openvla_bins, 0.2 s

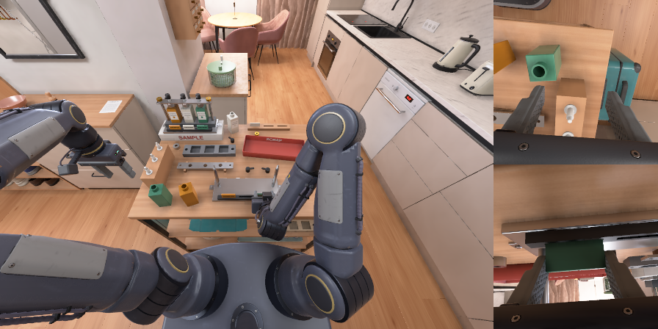R 73 125 701, 0 -25 97, -100 0 0, 59. L -419 31 545, 0 61 80, -100 0 0, 66. Base. Head 0 53. Camera 683, 0 -61 -80

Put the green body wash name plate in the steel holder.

128 129 130 128 128 128 171 128 128 128 128 128 128 153 128 128 128 128 128
